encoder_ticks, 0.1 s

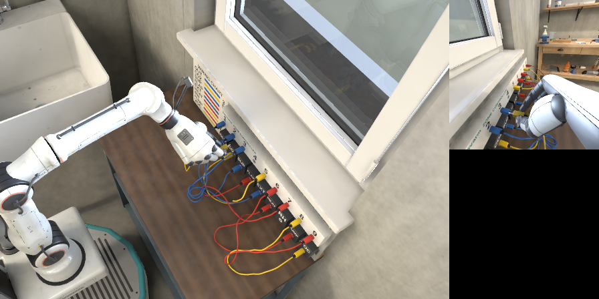R joints -6 -3 93 -69 80 98, 652 -92 225, 59 -2 -80, -5 -100 -1, 1, tips 23 50 175, 23 81 177, 10 64 89, -14 60 79, -31 60 72. Torso joints 179. Base. Camera 226 -631 1248, 35 43 -83, 83 -56 7
1975,2013,3107,1265,2963,3167,1,23,50,175,23,81,177,10,64,89,-14,60,79,-31,60,72,179,0,0,2048

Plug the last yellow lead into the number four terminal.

2039,2018,3108,1297,2903,3150,0,24,67,170,26,64,171,9,63,89,-14,61,79,-30,59,73,179,0,0,2048
